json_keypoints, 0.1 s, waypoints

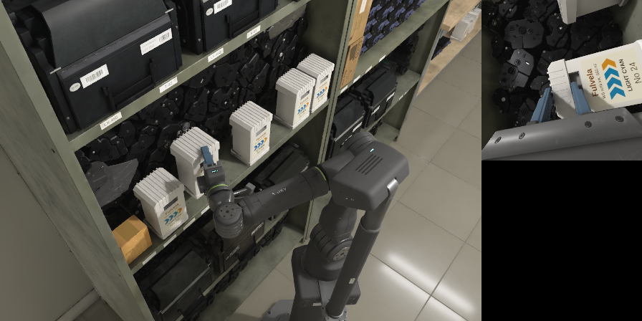R 90 406 224, 97 26 0, 0 0 -100, 37. Camera -720 351 1141, 65 -4 -76, -5 -100 0
{"arm": {"points": [-26.1, 375.4, 224.2, 89.8, 406.2, 253.1, 89.9, 406.5, 195.6]}}

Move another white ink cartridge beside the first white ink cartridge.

{"arm": {"points": [-34.2, 383.7, 190.1, 81.8, 414.5, 214.1, 81.9, 414.6, 166.7]}}
